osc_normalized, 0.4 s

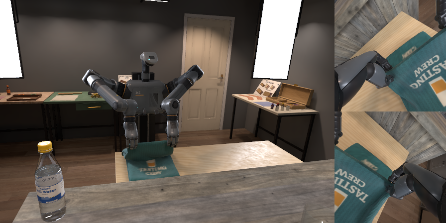R 600 -145 195, -31 0 -95, 95 0 -31, 1, tips 19 42 121, 25 60 125, 6 59 124, -13 55 121. L 593 63 191, -32 -1 -95, -95 0 32, 2, tips 14 -41 122, 24 -58 124, 6 -61 125, -13 -54 121. Base. Camera 1736 -238 729, -93 23 -28, 23 97 3

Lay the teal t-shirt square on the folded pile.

[0.149, 0.003, -0.136, -0.003, 0.014, 0.000, 1.00, 0.000, 0.000, 0.000, 0.000, 0.000, 0.000, 0.000, 0.000, 0.000, 0.000, 0.000, 0.000, 0.152, -0.004, -0.130, 0.001, 0.014, -0.004, 1.00, 0.000, 0.000, 0.000, 0.000, 0.000, 0.000, 0.000, 0.000, 0.000, 0.000, 0.000, 0.000, 0.000, 0.000, 0.000]
